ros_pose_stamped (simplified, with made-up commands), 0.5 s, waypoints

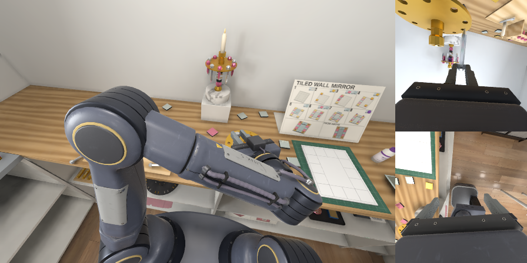R 117 -485 1192, 0 0 -100, -98 -21 0, 110. L 351 -76 1156, 89 32 -32, -34 94 -1, 19. Base. Head 8 49. Camera 48 9 1504, 65 9 -75, 14 -99 0
right_pose: {position: {x: 0.1170, y: -0.4846, z: 1.1921}, orientation: {x: 0.778, y: -0.628, z: -0.001, w: 0.001}}
right_gripper: {position: 0.1100}
left_pose: {position: {x: 0.3513, y: -0.0763, z: 1.1557}, orientation: {x: -0.143, y: 0.798, z: 0.097, w: 0.577}}
left_gripper: {position: 0.0194}
base: {forward: 0.0000, left: 0.0000, turn_left: 0.000}
head: {pan: 0.141, tilt: 0.855}

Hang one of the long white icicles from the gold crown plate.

right_pose: {position: {x: 0.1168, y: -0.4848, z: 1.1920}, orientation: {x: 0.778, y: -0.628, z: 0.000, w: 0.001}}
left_pose: {position: {x: 0.3513, y: -0.0766, z: 1.1433}, orientation: {x: -0.143, y: 0.795, z: 0.098, w: 0.581}}
left_gripper: {position: 0.0145}
base: {forward: 0.0001, left: 0.0000, turn_left: 0.000}
